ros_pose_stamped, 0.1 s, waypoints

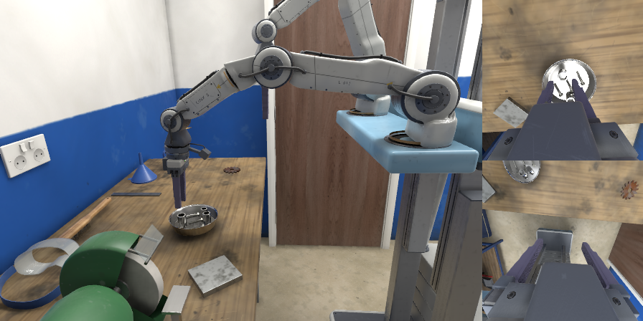R 628 -89 1220, 0 0 -100, 0 -100 0, 80. L 880 110 1001, 6 0 -100, 0 -100 0, 36. Camera 603 857 1379, 11 -94 -32, -99 -10 -5
right_pose: {position: {x: 0.6276, y: -0.0886, z: 1.2203}, orientation: {x: 1.000, y: 0.000, z: 0.000, w: 0.000}}
right_gripper: {position: 0.0800}
left_pose: {position: {x: 0.8799, y: 0.1105, z: 1.0007}, orientation: {x: -0.999, y: 0.000, z: -0.032, w: 0.002}}
left_gripper: {position: 0.0362}

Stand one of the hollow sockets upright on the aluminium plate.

right_pose: {position: {x: 0.6274, y: -0.0887, z: 1.2205}, orientation: {x: 1.000, y: 0.000, z: 0.000, w: 0.000}}
left_pose: {position: {x: 0.8831, y: 0.1100, z: 0.9865}, orientation: {x: -0.999, y: 0.000, z: -0.035, w: 0.002}}
